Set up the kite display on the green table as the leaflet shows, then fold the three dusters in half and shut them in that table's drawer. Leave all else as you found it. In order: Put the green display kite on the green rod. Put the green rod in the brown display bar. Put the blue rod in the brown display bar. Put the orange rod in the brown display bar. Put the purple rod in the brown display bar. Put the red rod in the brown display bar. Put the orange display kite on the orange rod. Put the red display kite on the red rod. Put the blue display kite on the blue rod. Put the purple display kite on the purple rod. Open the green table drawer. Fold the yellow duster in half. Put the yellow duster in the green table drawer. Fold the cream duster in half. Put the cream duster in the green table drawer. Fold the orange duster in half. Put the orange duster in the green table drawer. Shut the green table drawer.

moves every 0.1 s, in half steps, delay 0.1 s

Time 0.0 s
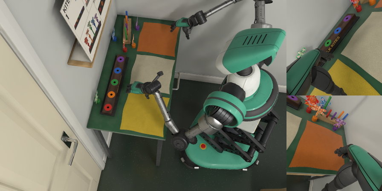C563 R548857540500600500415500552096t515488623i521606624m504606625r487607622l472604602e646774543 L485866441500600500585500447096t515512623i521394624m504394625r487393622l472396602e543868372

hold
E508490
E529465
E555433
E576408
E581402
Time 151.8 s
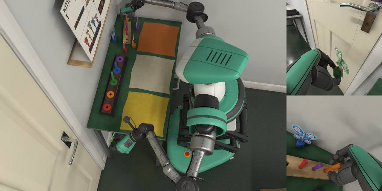C563 R463862576500600500405500532016t515531624i524561626m506562625r490540566l479539560e567818549 L455852360446579529548500588011t515471624i515436625m506455562r490457556l478458551e540812299

Rt500504500i500493499m500495500
Rt500504500i500494500m500495500
Rt500502500m500495500
Rt500503499i499500499m500499499
Rt501508497i499499498m500498497r500500498l500500498
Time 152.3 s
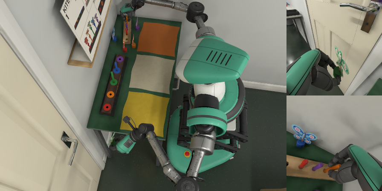C563 R463862576500600500405500532005t515534625i524552626m506555626r490540566l479539560e567818549 L455852360446579529548500588011t515471624i515436625m506455562r490457556l478458551e540812299

Rm500498498r500500497
Rt500508498i499496499m500496498l501500497
Rt500506499m500495499r500500497
R500498500r500500497l501501497
Rm500495498
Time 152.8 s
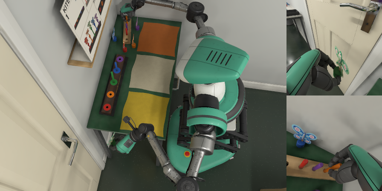C563 R463862576500600500405500532003t516536624i524553625m506556625r490540563l479539557e567818549 L455852360446579529548500588011t515471624i515436625m506455562r490457556l478458551e540812299

Rt500507498r500500497l500500498
Rr500501497l500500498
hold
hold
R500496500i499497499r500501499l500501499
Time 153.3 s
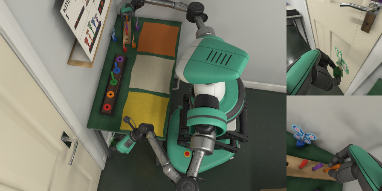C563 R462862576500600500405500532003t515536624i524552625m506556626r490541558l479539553e567818549 L455852360446579529548500588011t515471624i515436625m506455562r490457556l478458551e540812299

R500490500
R500484500
R502480499
R502480499
R500480500
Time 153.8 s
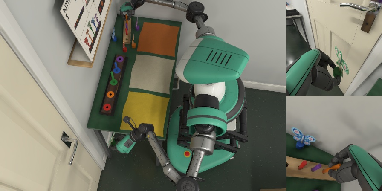C563 R463858576500600500405500532003t515536624i524552625m506556626r490542558l479540552e567818549 L455852360446579529548500588011t515471624i515436625m506455562r490457556l478458551e540812299

R500482500
R500486500
hold
hold
hold
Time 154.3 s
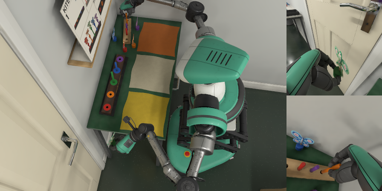C563 R462855576500600500405500532003t515536624i524552625m506556626r490542558l479540552e567817549 L455852360446579529548500588011t515471624i515436625m506455562r490457556l478458551e540812299

hold
R500484500
R500466500
R500444500
R502432499
R502426499
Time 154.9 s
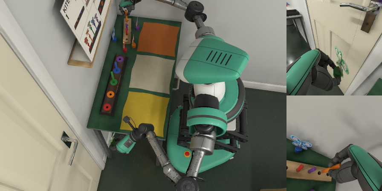C563 R462847576500600500405500532003t515536624i524552625m506556626r490542558l479540552e566816549 L455852360446579529548500588011t515471624i515436625m506455562r490457556l478458551e540812299

R501428494
R501446471500496500500
R503466444500494500500
R504482430500494500500
R503490428500494500500
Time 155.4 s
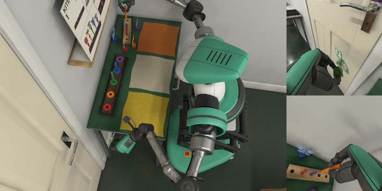C563 R463833568500600500404500529003t515536624i524552625m506556626r490542558l479540552e564814549 L455852360446579529548500588011t515471624i515436625m506455562r490457556l478458551e540812299

R499494426500494500500
R499498426500494500500
R499500426498494501500
R499498426498494501500e503496501
R499498426499492503500
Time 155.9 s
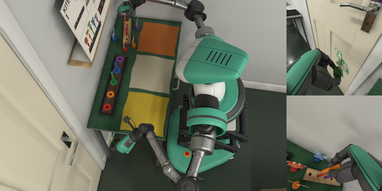C563 R463832548499600500403499524003t515536624i524552625m506556626r490542558l479540552e566814549 L455852360446579529548500588011t515471624i515436625m506455562r490457556l478458551e540812299

R497498427501492502500
R496500425500494500500
R496498425500494500500
R499500426498494501500 Lt500488497
R499500426498494501500
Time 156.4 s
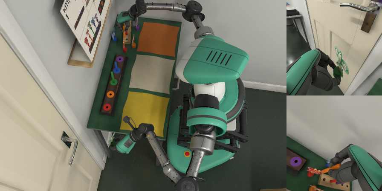C563 R462832528498600501402498518003t515536624i524552625m506556626r490542558l479540552e563815549 L455852360446579529548500588011t515471624i515436625m506455562r490457556l478458551e540812299

R499500426500494500500
R499498426500494500500
R497498427500494500500t499507498i500498499l500501500
R499498426500494500500
R499498426501494502500e467502488
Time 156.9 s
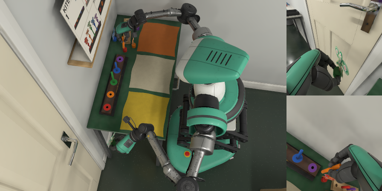C563 R461832508498600500401498513003t515536624i524552625m506556626r490542558l478541552e555817546 L455852360446579529548500588011t514471624i515436625m506455562r490457556l478458551e540812299

R499498426499492503500
R496500425498492501500
R494500426500494500500
R490500426500492500500
R487498426501490502500
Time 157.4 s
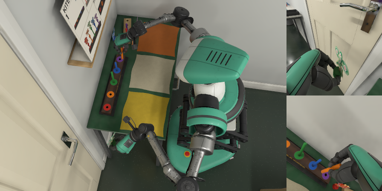C563 R461832491497600500400497507003t515536624i524552625m506556626r490542558l478541552e544819541 L455852360446579529548500588011t514471624i515436625m506455562r490457556l478458551e540812299

R487500426501490502500
R487498426499492503500
R488500427498492501500
R488500427498492501500e456496463
R487500426499490503500
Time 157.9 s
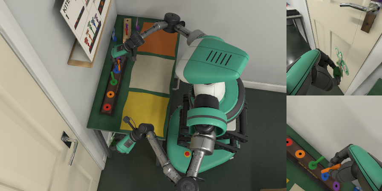C563 R457832469496600500400496498003t515536624i524552625m506556626r490542558l478541552e531821532 L455852360446579529548500588011t514471624i515436625m506455562r490457556l478458551e540812299

R485500427501490502500
R480506433500494500500
R471512438498496501500
R464520442
R460526447
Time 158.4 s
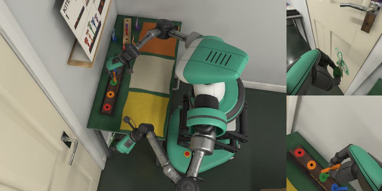C563 R452834452495600499400495492003t515536624i524552625m506556626r490542558l478541552e521821521 L455852360446579529548500588011t514471624i515436625m506455562r490457556l478458551e540812299

R464536456
R470544467 Lt502487497
R482558485
R490566499e508522502
R494558506
